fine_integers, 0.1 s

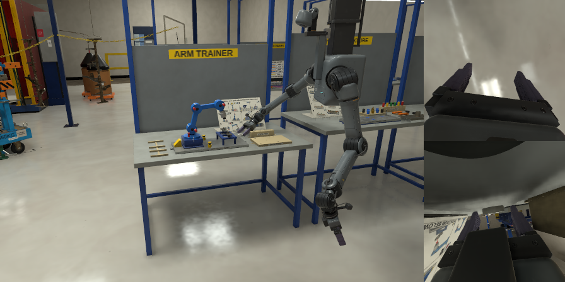R 529 -545 781, 69 49 -53, -58 82 1, 70. L 72 530 595, -42 -4 -91, 9 99 -8, 94. Base. Camera 564 1742 1456, 9 -95 -31, -100 -9 -2
52877,-54518,78086,-6461,20531,3652,7006,7214,53003,59549,-1494,-27020,831,9400,0,0,0

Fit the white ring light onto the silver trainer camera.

53276,-54314,77787,-6454,20546,3624,7006,7169,52970,59536,-1494,-27018,838,9400,1,-1,0
